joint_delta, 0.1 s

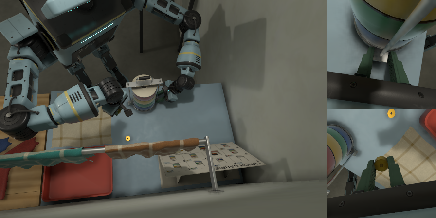R joints 127 38 -93 115 -82 89 -118, 441 -139 214, 1 1 -100, 26 -96 -1, 23. L joints 100 37 -98 85 120 -64 -89, 463 108 20, -36 -54 -77, -84 55 0, 28. Torso joints 403. Base. Camera 762 -284 1106, -20 32 -93, 69 72 10

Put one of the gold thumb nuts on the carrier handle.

R515481522500525519439489 L500500500501500500501473 B500500500
